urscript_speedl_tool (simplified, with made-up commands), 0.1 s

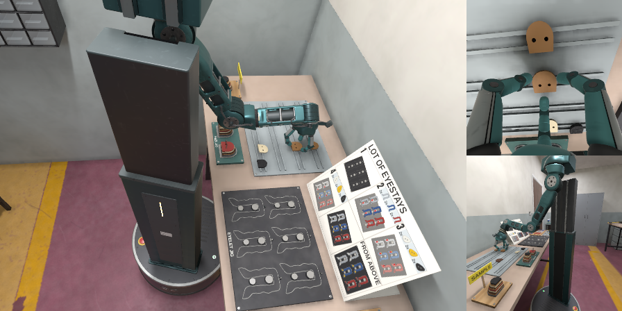R 358 949 799, 0 100 0, -46 0 -89, 48, tips 0 -32 153, 28 16 152, -28 16 152. Base. Camera 979, 8 80 60, 100 -10 0

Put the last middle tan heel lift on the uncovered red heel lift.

speedl(in_tool([0.001, -0.001, 0.008, 0.00, 0.00, 0.00]), a=5)
rq_move(204)
set_thumb([0.000, 0.000, 0.000])
set_index([0.011, 0.004, 0.001])
set_middle([0.000, 0.000, 0.000])
set_base([0.000, 0.000, 0.00])
